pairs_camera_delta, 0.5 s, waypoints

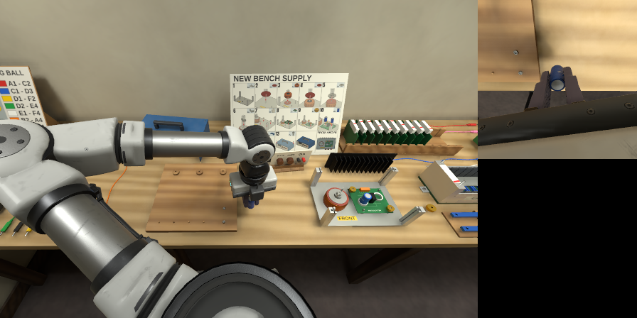R 34 121 594, 0 67 74, 97 -17 16, 21. Base. Head 0 48. Camera 609, 0 -67 -74

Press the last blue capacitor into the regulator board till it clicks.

position x=+192 y=-40 z=-9 rotation rx=+0.2 ry=-16.2 rz=-18.1 grip=-21 | base forward=+0 left=+0 turn_left=+0.0
